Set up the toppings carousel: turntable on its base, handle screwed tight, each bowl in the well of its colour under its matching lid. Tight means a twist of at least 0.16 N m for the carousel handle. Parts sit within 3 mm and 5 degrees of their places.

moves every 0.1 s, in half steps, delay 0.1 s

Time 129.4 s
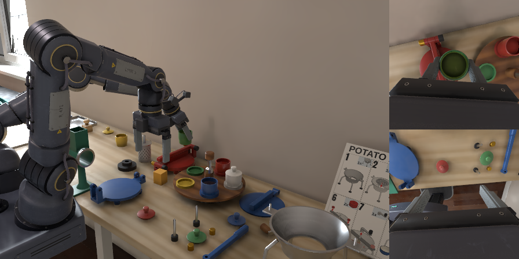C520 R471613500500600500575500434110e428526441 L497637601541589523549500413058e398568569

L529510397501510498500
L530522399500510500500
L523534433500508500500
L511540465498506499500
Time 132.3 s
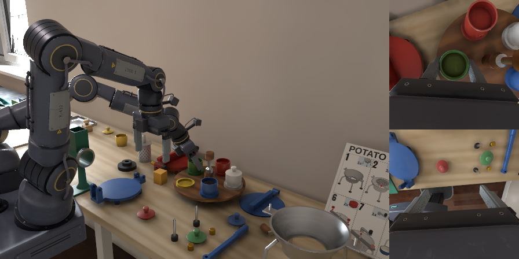C520 R471613500500600500575500434110e428526441 L506656574543588519540500408060e408576557

hold
hold
hold
hold
R493516505501488498460 L497468500
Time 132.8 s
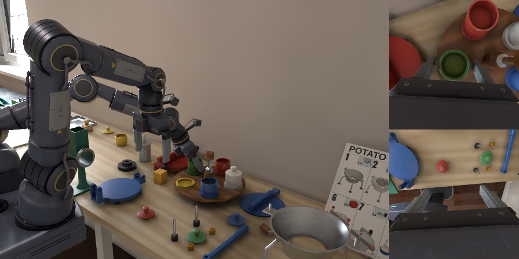C520 R471613500500600500575500434110e428526441 L506656574543588519540500408080e408576557

R490532512504476495460 L493440502
R487540515507470495460 L477424509
R487542518507466495500 L455428517500498500500
R486544517508462496460 L430436530500496500500
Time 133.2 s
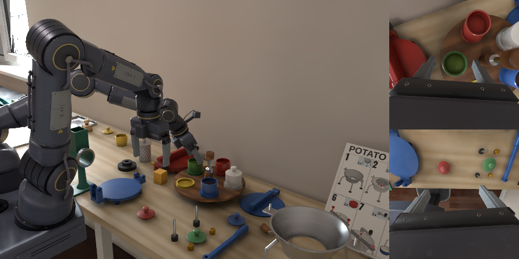C520 R470620503502600503585500448093e430526443 L503644575543588519540500408080e402565558

R487540515508464496460 L414456537
R487538515508464496500 L406464541500498500500
R487536515508464496500 L405470538500496500500e427440530
R488536514510464498500 L405470538
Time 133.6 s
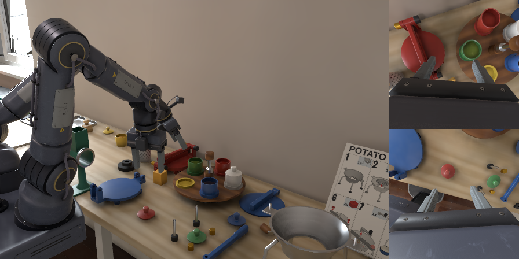C520 R467629507503599510596500473057e432525447 L485635583543588520542500409080e387549564

R488538514508464499500 L404470540499496502500
R488538514508464499500 L403470541499496502500
R487538515508462499500 L404470542
R488538514508464499500 L407470539500496500500
